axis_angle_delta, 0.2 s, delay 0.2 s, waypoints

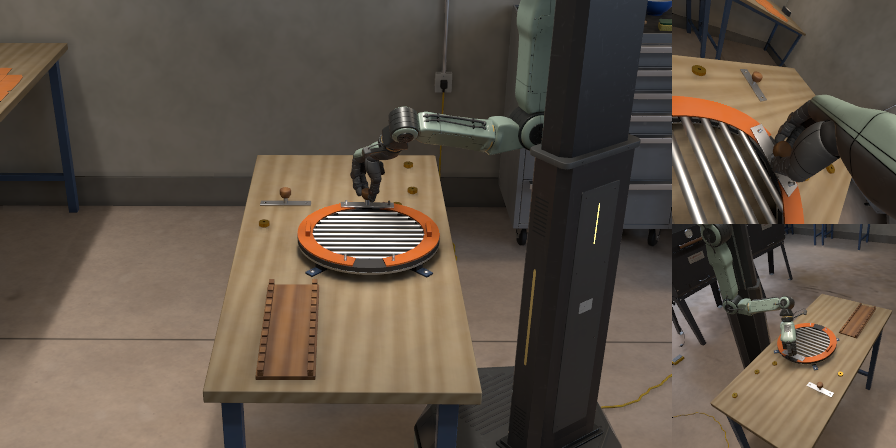R 318 314 86, 3 1 -100, 100 -8 3, 23, tips 20 34 148, 31 75 150, 8 77 150, -13 51 67. Base. Camera -1507 1653 1140, 74 -50 -45, -56 -83 0

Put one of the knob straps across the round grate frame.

position: 0.0 0.1 0.1; gripper: 3.3; thumb: 0.0 -0.6 0.0; index: 0.0 0.7 0.0; middle: 0.0 0.6 0.0; ring: 0.0 -0.1 0.0
base: 0.0 0.0 0.1
